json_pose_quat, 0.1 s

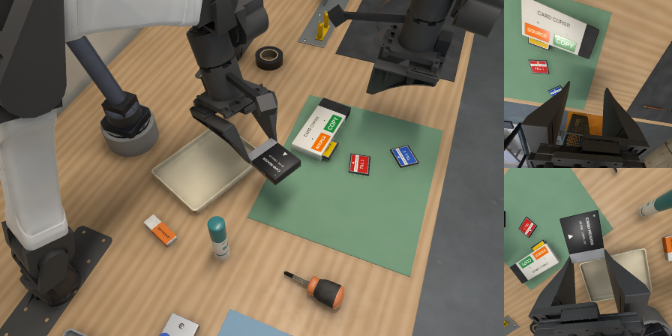R 274 -6 900, 32 -13 -94, -45 -89 -3, 54. L 403 219 904, -4 0 -100, -2 100 0, 60. Camera 453 -402 1417, -27 54 -80, 92 40 -3
{"right": {"position": [0.274, -0.006, 0.900], "rotation": [0.027, 0.958, -0.230, 0.172], "gripper": 0.054}, "left": {"position": [0.403, 0.219, 0.904], "rotation": [0.022, 0.012, -1.000, 0.000], "gripper": 0.060}}

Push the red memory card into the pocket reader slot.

{"right": {"rotation": [0.026, 0.957, -0.230, 0.172], "gripper": 0.044}, "left": {"position": [0.408, 0.189, 0.890], "rotation": [0.026, 0.033, -0.999, 0.000]}}
